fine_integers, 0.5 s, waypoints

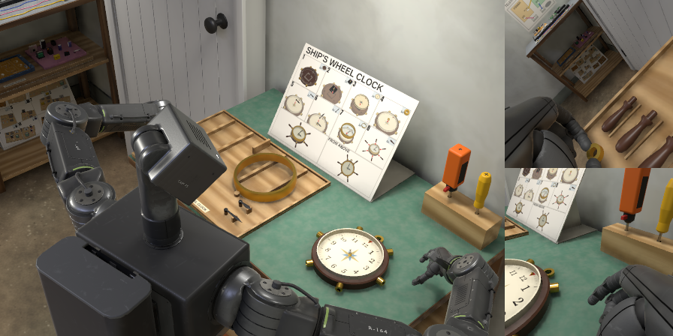R 567 -285 868, -15 59 -80, 97 24 0, 42, tips 12 2 105, 13 76 105, 5 37 62, -8 34 55, -18 33 50. L 534 532 862, 0 0 -100, -30 -96 0, 3, tips 15 -27 91, 15 -50 91, 5 -36 56, -8 -35 50, -18 -34 46. Base. Camera -530 -652 2054, 61 48 -63, 61 -79 -1
56738,-28533,86848,-15900,-20317,-5327,4177,1248,211,10469,1280,7615,10537,532,3682,6236,-819,3352,5509,-1816,3285,4983,53443,53236,86224,-31017,4704,26,332,1459,-2718,9053,1514,-4971,9144,540,-3649,5614,-813,-3468,5042,-1823,-3390,4571,0,0,0

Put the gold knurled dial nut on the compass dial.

57266,-20325,85831,-15808,-19489,-6079,3996,1264,334,10470,1272,7651,10569,533,3637,6311,-838,3375,5558,-1743,3298,4961,53705,38797,86991,-30287,8491,-28,46,1549,-3227,8853,1614,-4571,8944,539,-3772,5398,-812,-3558,4831,-1835,-3491,4405,0,6,1
